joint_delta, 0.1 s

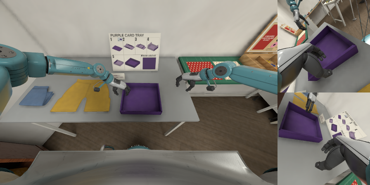R joints 81 64 -95 98 94 -38 -22, 493 -283 133, 0 0 -100, 66 75 0, 47, tips 15 16 125, 21 78 126, 4 79 126. L joints 95 30 -127 82 -41 30 109, 480 115 76, 0 2 -100, -4 100 2, 47, tips 15 -16 124, 21 -78 125, 4 -78 125. Torso joints 356. Base. Head 0 55. Camera 124 0 601, 57 0 -82, 0 -100 0

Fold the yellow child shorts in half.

R500500500501498500502501t500500500i500500500m500500500 L531546486554492498504500t500500500i500500500m500500500
